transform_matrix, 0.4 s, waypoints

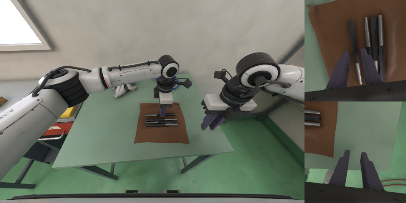R 352 -231 935, 0 0 -100, -2 -100 0, 25. L 464 -52 881, 0 0 -100, -100 -5 0, 26. Base. Head 0 48. Camera 149 0 1316, 67 0 -74, 0 -100 0
right matrix: 1.000 -0.021 0.001 0.352 -0.021 -1.000 -0.002 -0.231 0.001 0.002 -1.000 0.935; gripper: 0.025
left matrix: 0.046 -0.999 0.001 0.464 -0.999 -0.046 0.000 -0.052 0.000 -0.001 -1.000 0.881; gripper: 0.026
base: 0.000 0.000 0.000
head: -0.001 0.839

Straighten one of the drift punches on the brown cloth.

right matrix: 1.000 -0.021 0.000 0.352 -0.021 -1.000 -0.002 -0.231 0.000 0.002 -1.000 0.934
left matrix: 0.046 -0.999 -0.001 0.464 -0.999 -0.046 0.001 -0.052 -0.001 0.000 -1.000 0.875
